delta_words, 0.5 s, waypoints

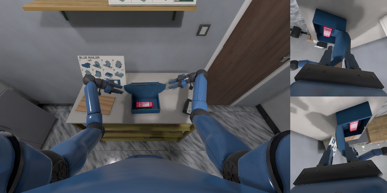R 200 628 551, -81 58 10, -12 1 -99, 39. L -185 626 501, 73 65 19, -22 -3 97, 41. Base. Head 0 55. Camera 1628, 0 82 57, 100 0 0

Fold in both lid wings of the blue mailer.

R right 0 L left 13 down 2 away 36 tipnear 1 cw 2 tipright 5 B500500500 E500500
